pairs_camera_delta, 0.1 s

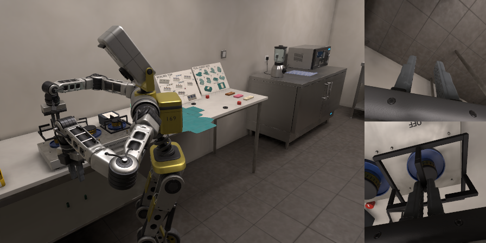R -683 10 1363, -11 85 52, -76 26 -59, 8. L -397 209 951, 3 93 37, 88 15 -44, 30. Base. Camera 702, -3 -93 -37

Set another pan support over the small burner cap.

R: position x=+1 y=+26 z=+13 rotation rx=+1.4 ry=-0.5 rz=+1.1 grip=-8 | L: position x=+0 y=+0 z=+0 | base forward=+0 left=+0 turn_left=+0.0
